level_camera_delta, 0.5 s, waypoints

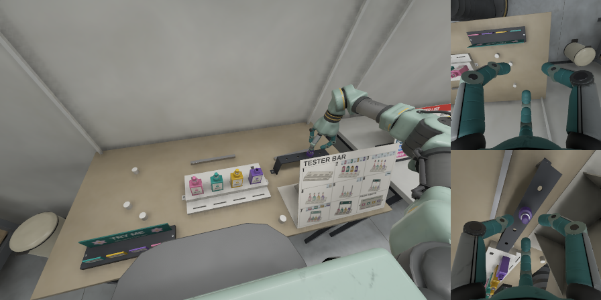R 418 531 514, -1 100 0, 20 0 -98, 45, tips 0 -31 147, 27 16 146, -26 15 146. L -513 296 129, 0 100 -1, -80 0 -60, 58, tips 0 37 147, 32 -18 146, -33 -18 147. Base. Head -12 48. Camera 1520, 0 74 67, 100 0 0

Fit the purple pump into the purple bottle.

R498554500501499499499t500500500i500500500m501501500 L500500500500500500501t500500499i501501500m499500500 B500500500
